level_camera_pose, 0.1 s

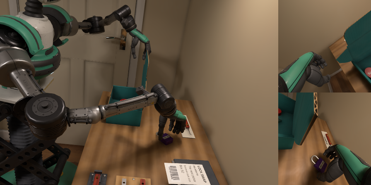R 167 495 712, 1 100 0, 65 -1 76, 62, tips 15 8 125, 21 85 126, 4 85 126, -12 85 122, -28 88 110. L 43 329 1106, 0 100 0, -100 0 0, 30, tips 15 -25 125, 21 -69 125, 4 -69 125, -12 -70 122, -27 -72 110. Base. Camera 532, 5 43 90, 99 -12 0
R542624428501600500565499576062t500500500i500500500m500500500r500500500l500500500 L511582527500600500400500500030t500500500i500500500m500500500r500500500l500500500 B500500500

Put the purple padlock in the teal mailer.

R541624428501600500565499576060t500502500i500499500m500498500r500498500l500498500 L511582526500600500400500500029i500500499
